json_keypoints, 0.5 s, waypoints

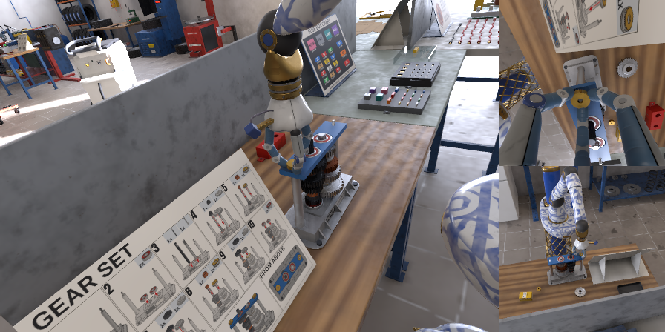R 506 87 209, 0 0 -100, 72 -70 1, 23, tips 0 -22 146, 15 10 146, -16 11 145. Base. Camera 231 540 555, 55 -63 -54, -81 -56 -17
{"arm": {"points": [505.6, 87.7, 329.3, 490.5, 102.2, 209.2, 521.5, 72.1, 209.4], "thumb": [0.0, -21.7, 146.4], "index": [14.7, 9.8, 146.3], "middle": [-16.0, 11.1, 144.8]}, "base": [0.0, 0.0, 0.000]}

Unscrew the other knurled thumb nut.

{"arm": {"points": [504.3, 85.4, 329.9, 491.0, 79.6, 210.0, 517.2, 90.1, 209.9], "thumb": [0.0, -3.8, 138.8], "index": [-4.4, -4.0, 133.6], "middle": [-2.1, 0.0, 136.8]}, "base": [0.3, -0.3, 0.000]}
